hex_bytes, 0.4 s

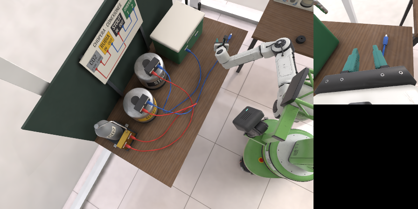R 257 1344 838, 9 53 84, 99 0 -11, 38. Base. Camera 1436, -16 95 26, 99 16 0

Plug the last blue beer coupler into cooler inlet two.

807A3E9825287F49D3981800800800
